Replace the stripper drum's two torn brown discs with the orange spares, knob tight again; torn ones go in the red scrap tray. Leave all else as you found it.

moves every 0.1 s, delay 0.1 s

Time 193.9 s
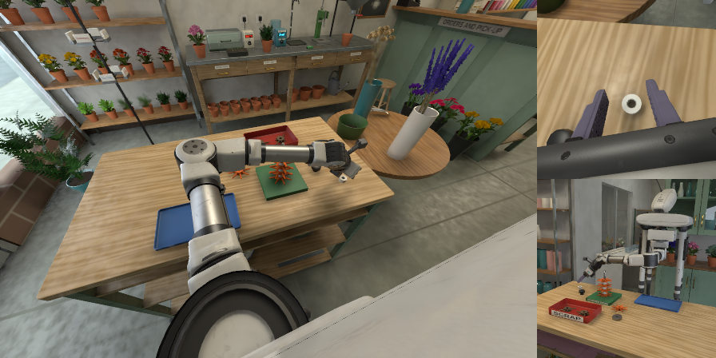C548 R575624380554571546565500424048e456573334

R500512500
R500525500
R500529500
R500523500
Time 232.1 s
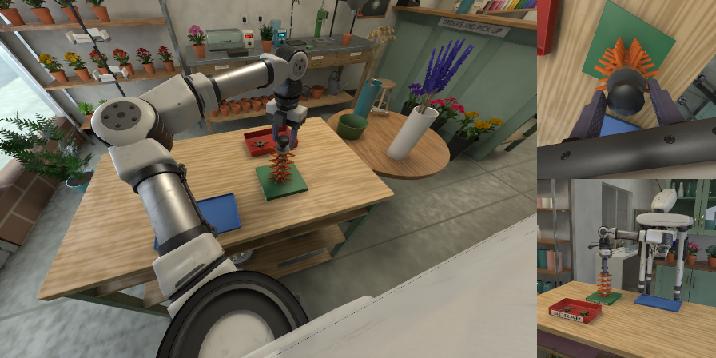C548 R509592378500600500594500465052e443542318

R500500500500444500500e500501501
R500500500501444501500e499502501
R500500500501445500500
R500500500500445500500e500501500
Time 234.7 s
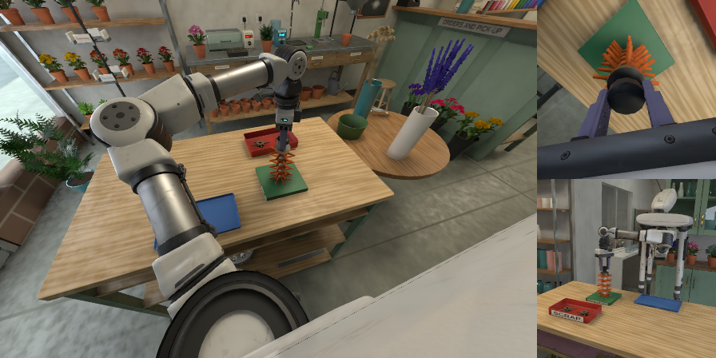C548 R509591378500600500532500595039e442545319

R500500501500556500500
R500500501500556500500
R500500501500557500500
R500500501500557500500
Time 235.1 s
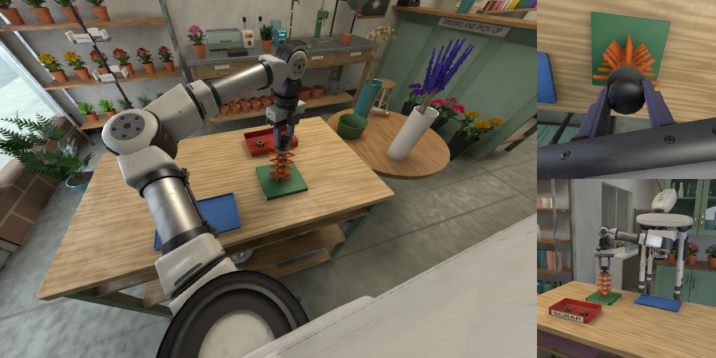C548 R509591378500600500594500533039e442550321

R501500501499556500500e501505503
R501500501499556500500e502498501
R501500501499556500500
R501500501499556500500
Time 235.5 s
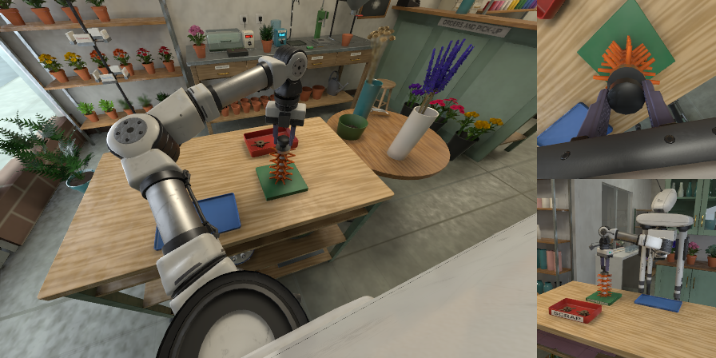C548 R509592378500600500590500456039e441552322

R501500501499557500500e501498500
R501501501499557500500
R501501501499556500500
R501501501499556500500e502499501
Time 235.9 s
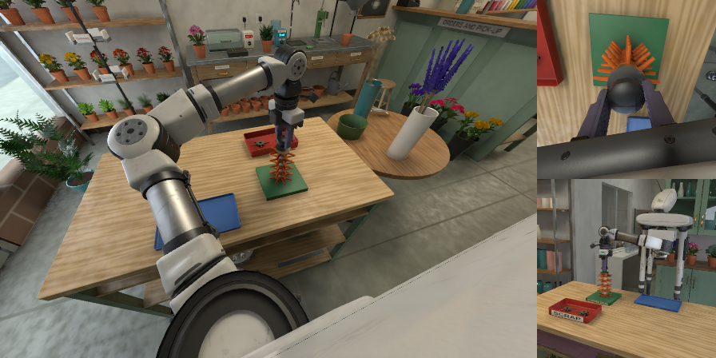C548 R509592378500600500540500408039e441553322

R501501501499557500500e502496500
R501501501499557500500
R501501501499556500500e501501501
R501501500499556501500e502495500
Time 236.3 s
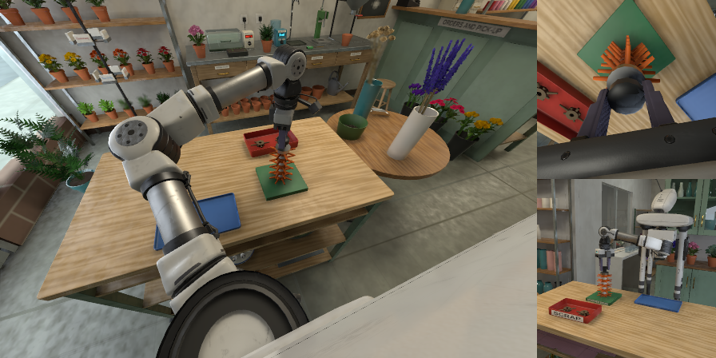C548 R509592378500600501461501408039e441552322

R501501500499556501500
R501501500499557501500e502502502
R501501500499557501500e502496500
R501501500499556501500
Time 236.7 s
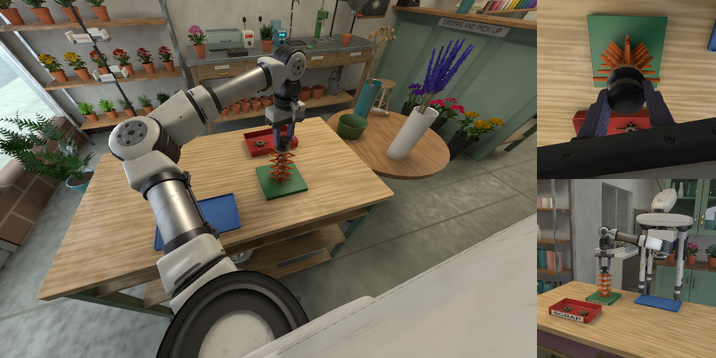C548 R509592378501600501406501465039e441552322

R501501500499556501500
R501501500499556501500
R501501500499552501500
R501501500500533501500
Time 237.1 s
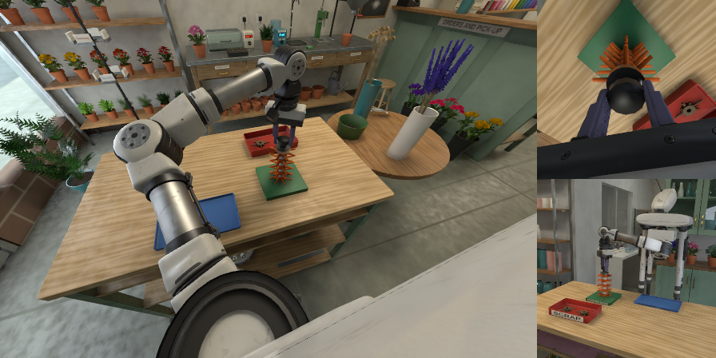C548 R509592378501600500409500542039e442556323

R500501500500513501500
hold
hold
R501501500500500501513
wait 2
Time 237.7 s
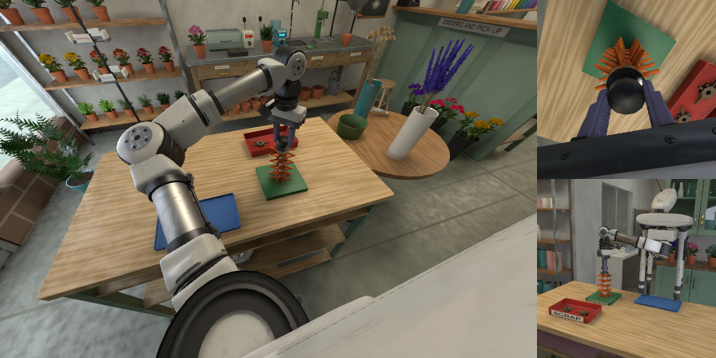C548 R509592378500600500415500552039e442556323

hold
hold
hold
R499499500500496500500e499493497
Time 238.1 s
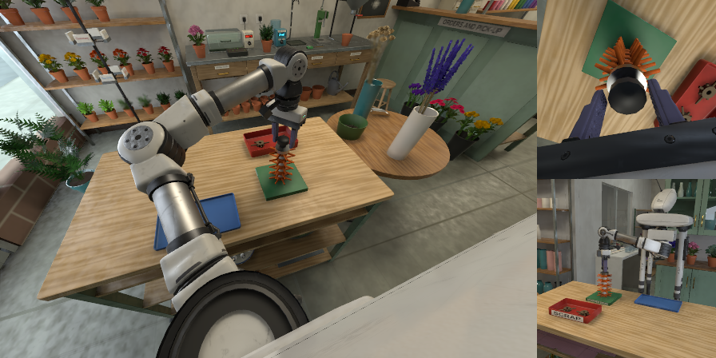C548 R510592378500600500415500552052e442556323

R499500500500477500500e499478492
R500500500500457500500
R500499500500447500500
R500500500500445500500
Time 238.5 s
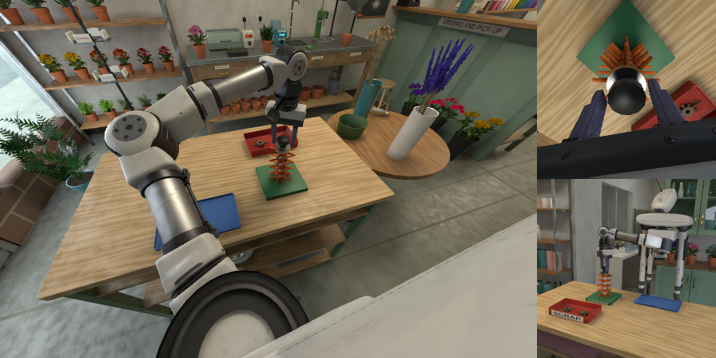C548 R509592378500600500400500504052e442549321

R499500500501444500500e500492497
R500500500501444500500
R500500500500445500500
R500500500500445500500
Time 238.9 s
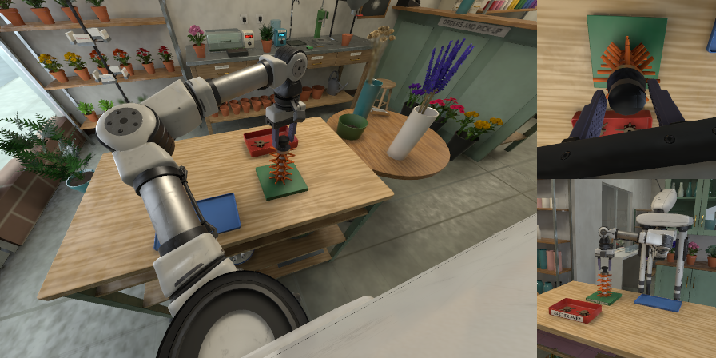C548 R509592378500600500428500430052e442544319

R500500500500444500500e502490496
R500500500501444500500e500501500
R500500500501445500500e499505502
R500500500500445500500
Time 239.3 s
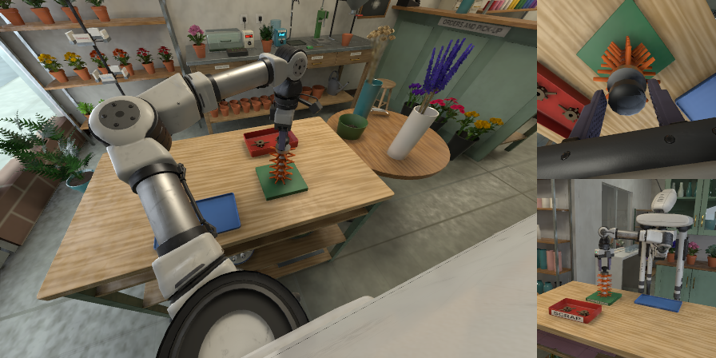C548 R509592378500600500500500400052e442543319

R500500500500444500500e500501501
R500499500501444500500
R500500500501445500500e500498499
R500500500500445500500e500502501
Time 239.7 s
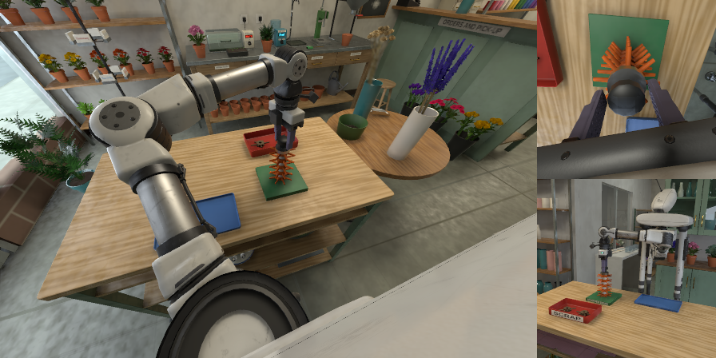C548 R509592378500600500572500431052e443542318

R500500500500444500500
R500500501500444500500e500504502
R500499500500445500500e500503501
R500500500500445500500e501499500
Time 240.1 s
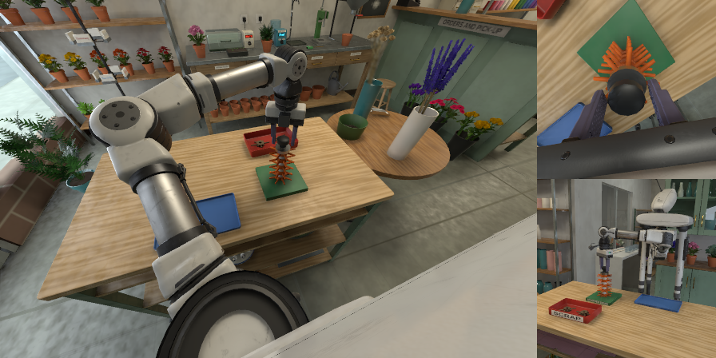C548 R509592378500600500599500514052e442543319

R500500500501444501500e500500500
R500500499501444501500
R500500500500445500500e500500500
R500500500500445500500e500502501
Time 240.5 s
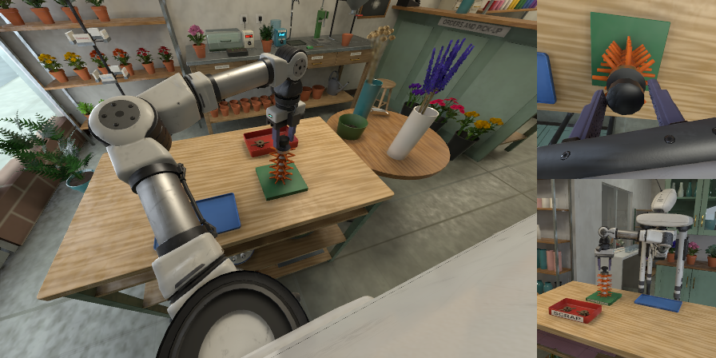C548 R509592378500600500566500575052e443542318

R500500500500444500500
R500500500501448500500e500502501
R500499500500467500500
R500501500500487500500
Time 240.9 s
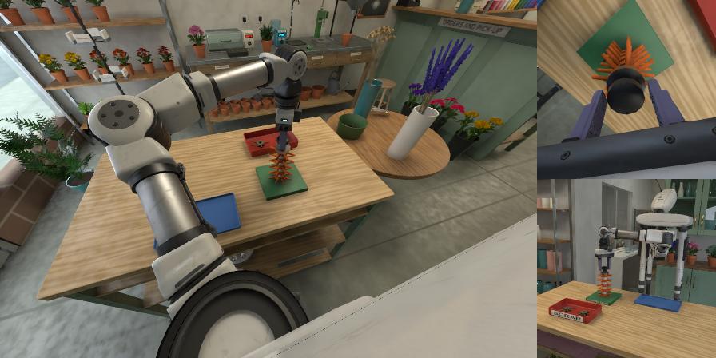C548 R509591378500600500504500600052e442543319

Re500502501
R500500500500500500460
R500500500500501500460
R500500500500501500460
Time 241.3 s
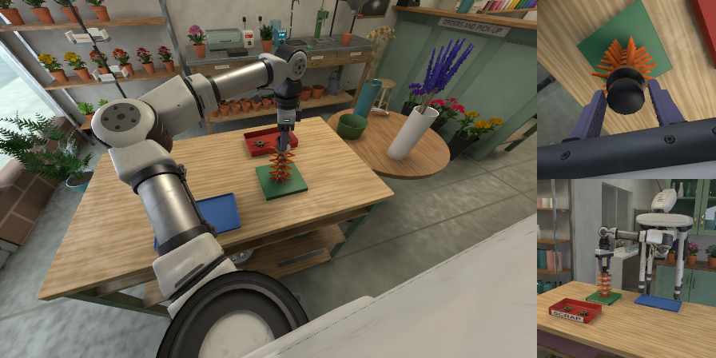C548 R509592378500600500502500600046e442543319

R500500500500500500500
R500500501500500500460
hold
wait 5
R500500501500522500500
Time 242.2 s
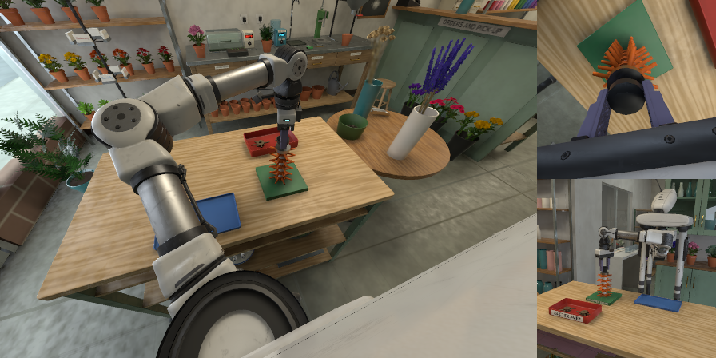C548 R509592378500600500502500600039e442544319

R500500501500544500500
R500500501500555500500
R500500501500556500500
R500500501499557500500
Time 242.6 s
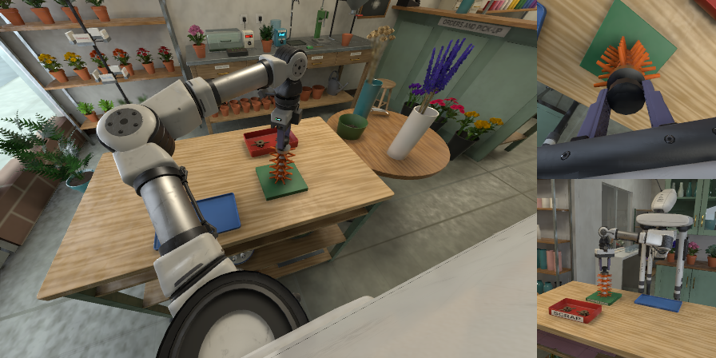C548 R509592378500600500558500581039e442548320

R500500501499557500500e500515506
R500500501499556500500
R501500501499556500500e502499501
R501500501499556500500
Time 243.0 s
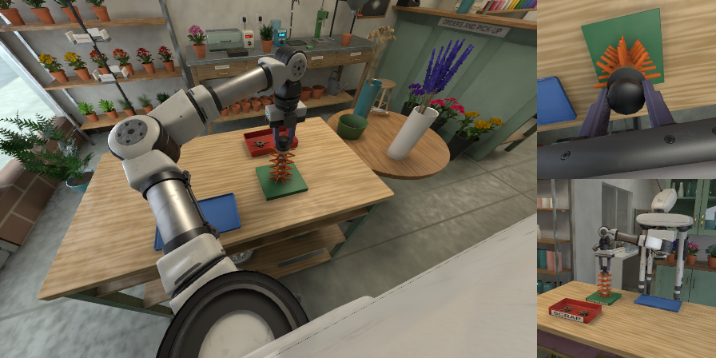C548 R509592378500600500599500514039e441552322

R501500501499557500500
R501500501499557500500e501498500
R501500501499557500500
R501500501499556500500
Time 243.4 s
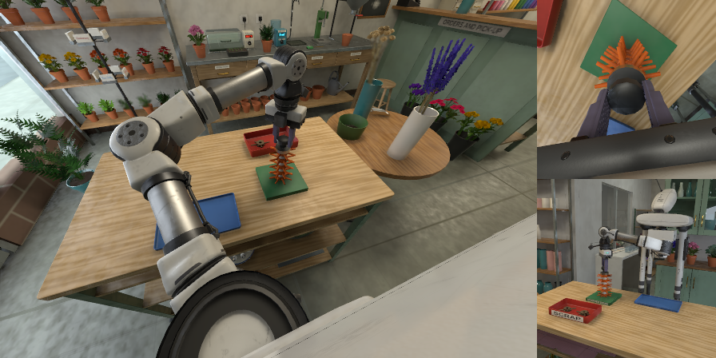C548 R509592378500600500579500438039e441552322

R501500501499556500500e502499501
R501500501499556500500e502493499
R501500501499557500500
R502500501499557500500e502504503
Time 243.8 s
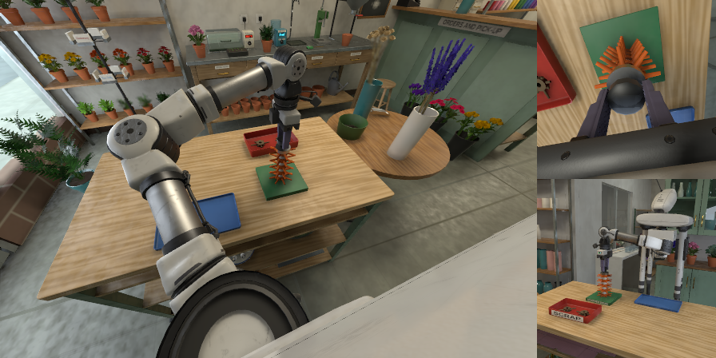C548 R509592378500600500511500401039e441552322

R502500501499557500500e502496500
R502500500499556500500
R501500500499556501500
R501500500499557501500e502498501
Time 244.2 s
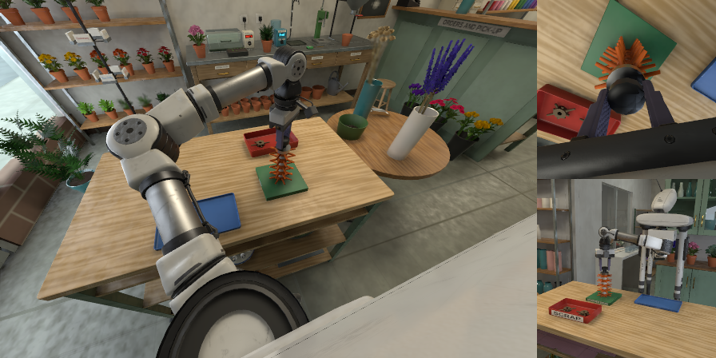C548 R509592378500600501436501423039e441553322

R501500500499557501500e502495500
R501500500499556501500
R501500500499556501500e502500501
R501500500499556501500e502495499
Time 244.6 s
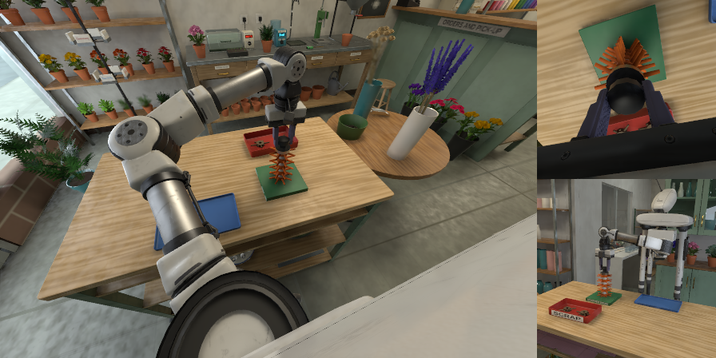C548 R509592378500600500400500494039e441553322

R501500500499552501500
R501500500499533501500
R500500500500513501500
hold
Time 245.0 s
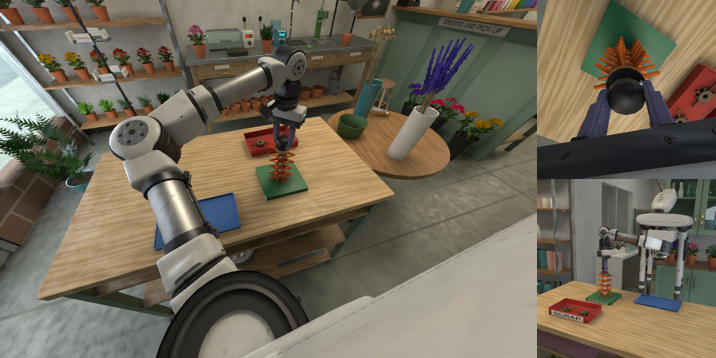C548 R509592378500600500414500551039e442553322

hold
R501500500500500501513
hold
hold
R500500500
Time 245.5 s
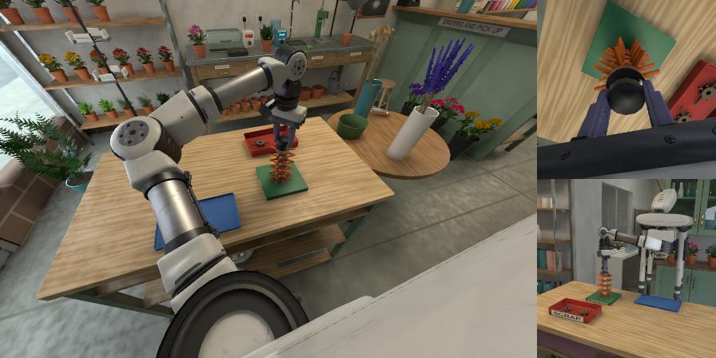C548 R510592378500600500415500552052e442553322

hold
hold
R500500500500496500500
R500500500500478500500
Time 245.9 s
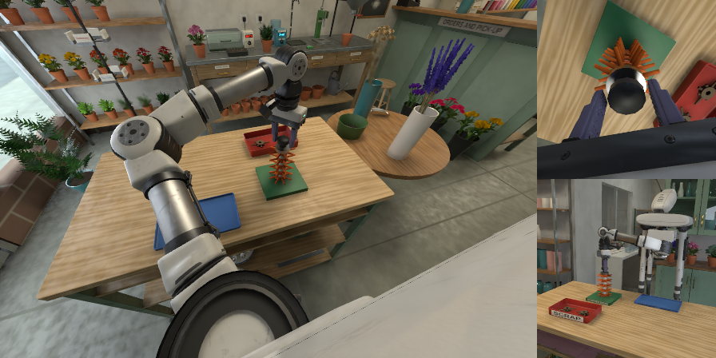C548 R509592378500600500413500550052e442552322

R500500500500457500500
R500500500500447500500
R500500500501445500500
R500500500501444500500
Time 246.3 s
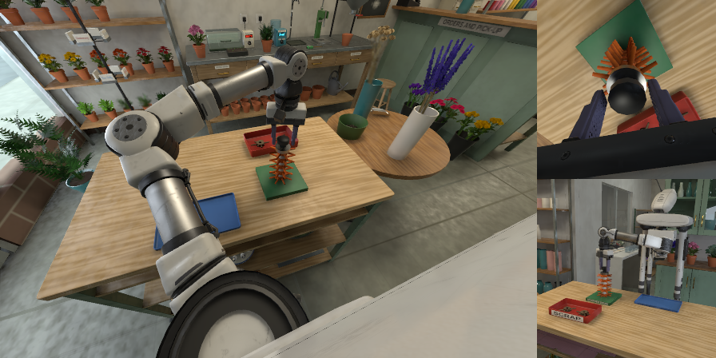C548 R509592378500600500401500484052e442548321

R500500500500444500500e501483494
R500500500500445500500
R500500500500445500500
R500500500500444500500e500500499
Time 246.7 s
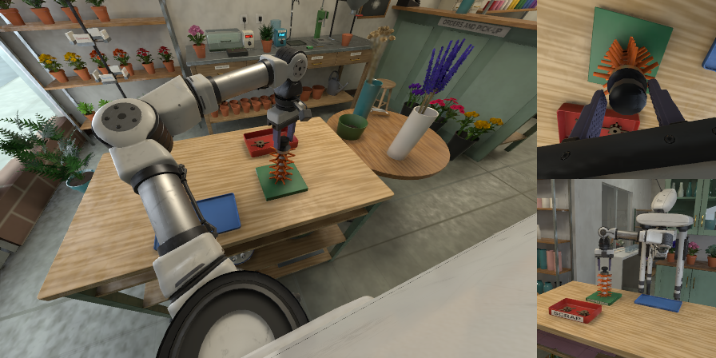C548 R509593378500600500443500418052e443542319

R500499500501444500500
R500500500501445500500e498505501
R500499500501445500500e499502501
R500500500500444500500e500500500
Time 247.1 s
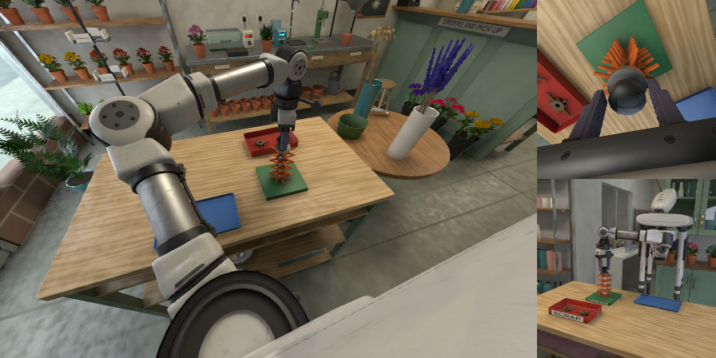C548 R509592378500600500520500402052e442543319

R499500500500444500500e500501500
R500500500500445500500
R500500500500445500500e500500500
R500500500501444500500e500501501
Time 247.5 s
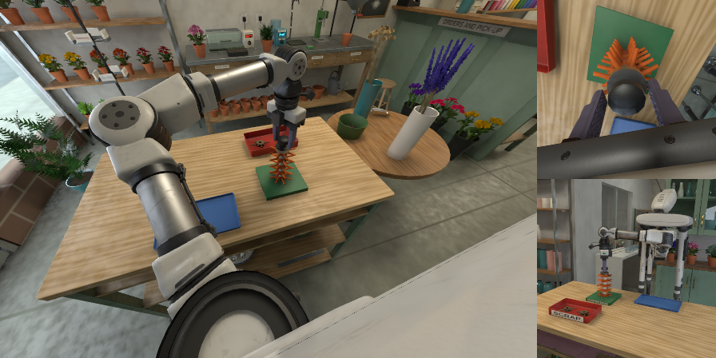C548 R509592378500600500590500456052e443542319

R500500500501444500500e500501501
R500500500500445500500e499503501
R500500500500445500500
R500500500500444501500e501499500
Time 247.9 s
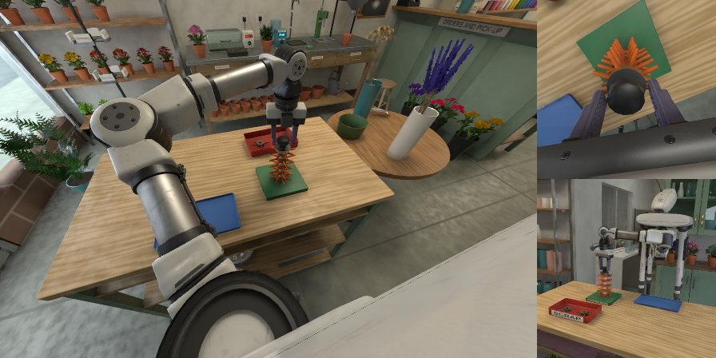C548 R509592378500600500594500534052e442543318

R500500500500444501500e500502501
R500500500500445500500
R500500500501445500500e499501500
R500499500501444500500e500501500
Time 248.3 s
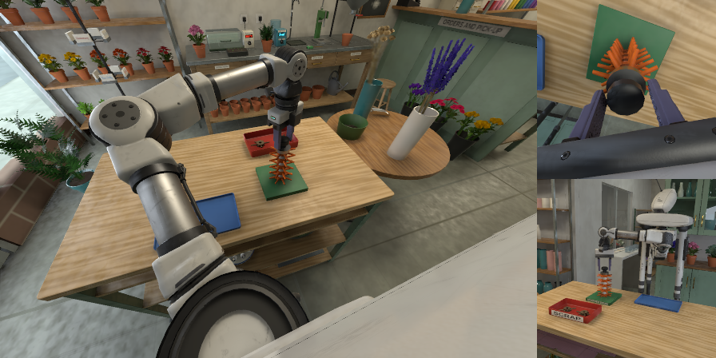C548 R509592378500600500550500587052e442542319

R500500500500448500500
R500500500500467500500
R500500500500487500500
hold
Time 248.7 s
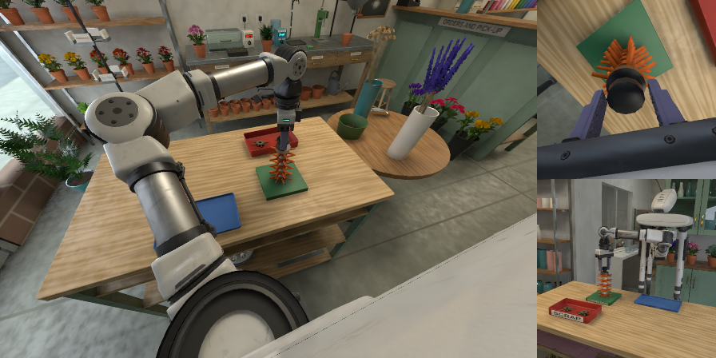C548 R509592378500600500502500600052e443540318

R500500500500500500460
R500500500500501500460
R500500500500500500460
hold
hold
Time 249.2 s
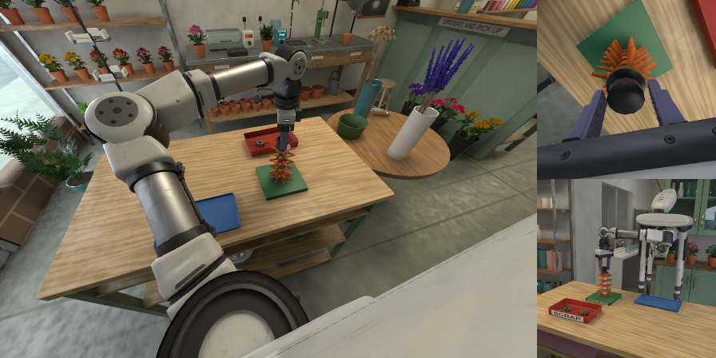C548 R509592378500600500502500600047e443540318

R500500500500501500460
hold
hold
R500500501500522500500
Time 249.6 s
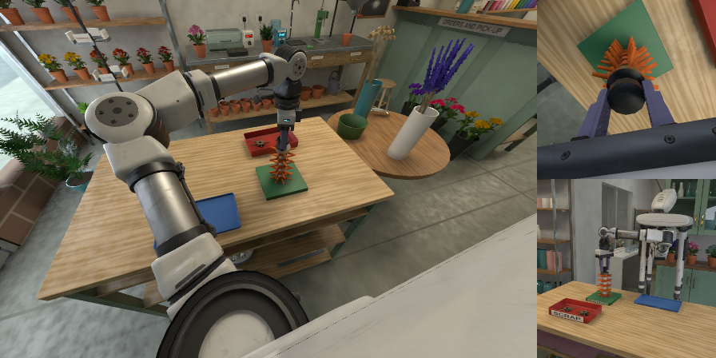C548 R509592378500600500502500600039e443540318

R500500501500544500500
R500500501500555500500
R500500501500556500500
R500500501500556500500e498516506
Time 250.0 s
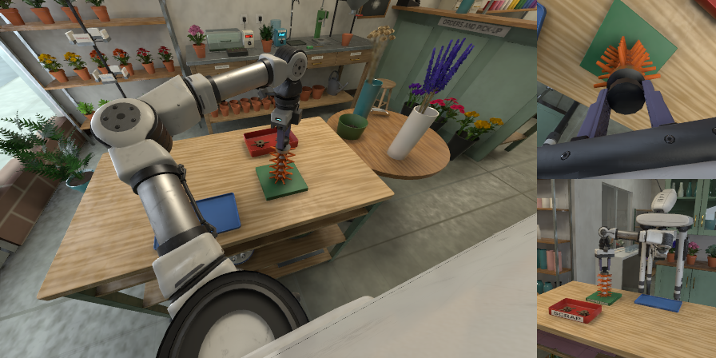C548 R509592378500600500559500581039e442545320

R500500501500556500500
R500500501499556500500
R501500501499556500500
R501500501499556500500
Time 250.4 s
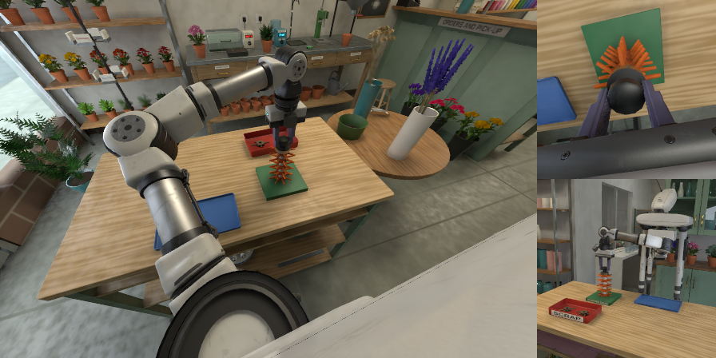C548 R509592378500600500599500514039e441551322

R501500501499557500500e501501501
R501500501499557500500
R501500501499556500500
R501500501499556500500e502496500
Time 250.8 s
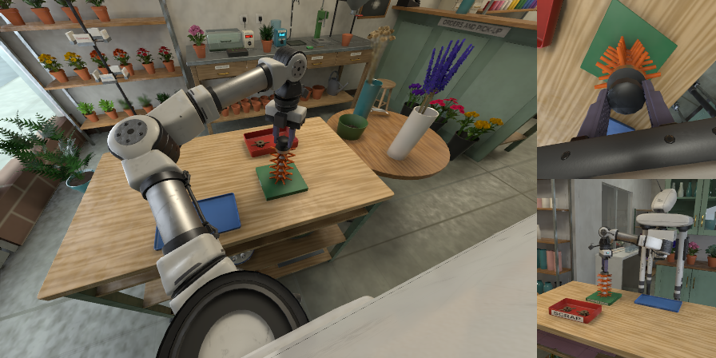C548 R509592378500600501579500438039e441554322

R501500501499556500500
R501500501499556500500
R501500501499557500500e502499501
R501500501499557500500e502493499
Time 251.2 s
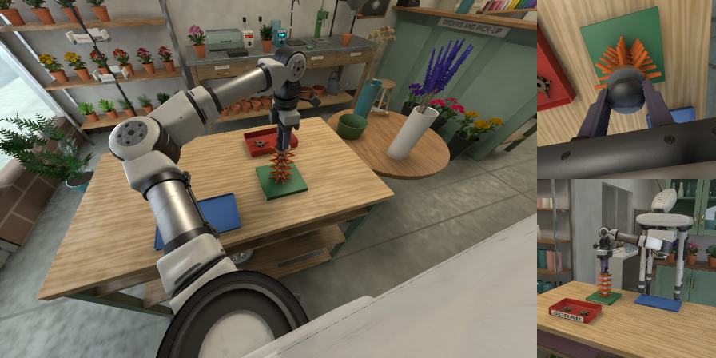C548 R509592378500600501510500401039e441553322

R502500501499556501500
R501500500499556501500e502504503
R501500500499556500500e502496500
R501500500499556501500
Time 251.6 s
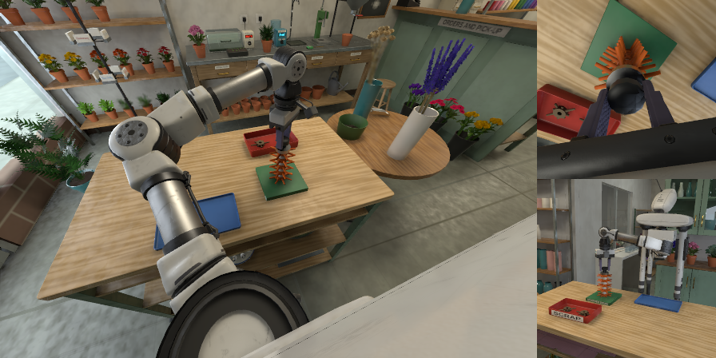C548 R509592378500600501435501424039e441552321

R501500500499556501500
R501501500499556501500e502498501
R501501500499556501500e502495500
R501501500499556501500
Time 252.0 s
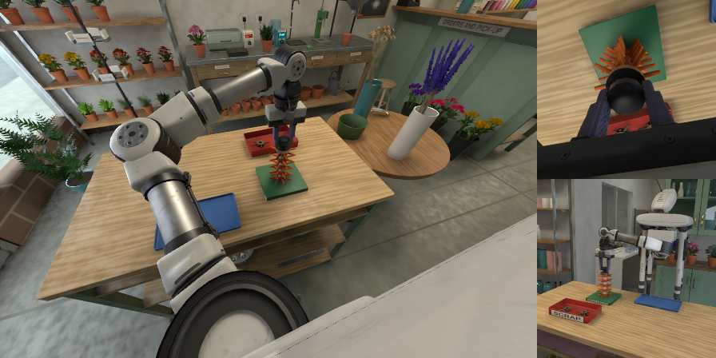C548 R509592378501600501400501494039e441552322

R501501500499552501500
R501500500499534501500
hold
hold
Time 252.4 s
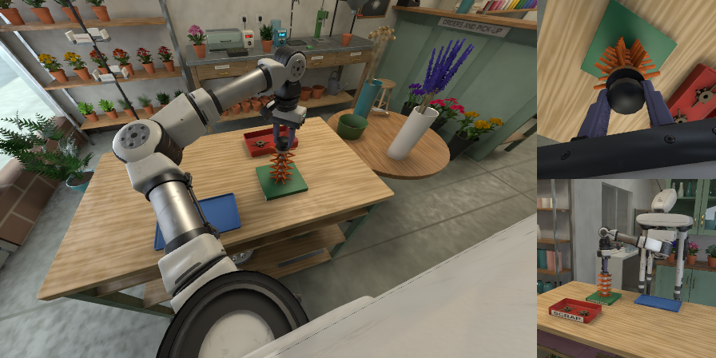C548 R509592378501600500414501552039e441555323

R500500500500500501500
hold
hold
R500500500500500501513
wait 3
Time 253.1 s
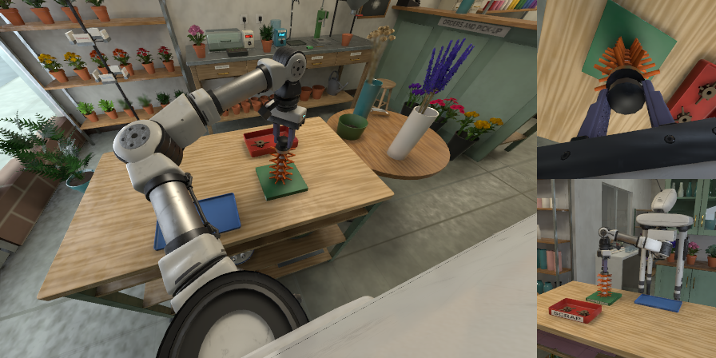C548 R509592378500600500415500552052e441555323

R500500500500496501500
R500500500500477500500
R500500500500457500500
R500500500500447500500
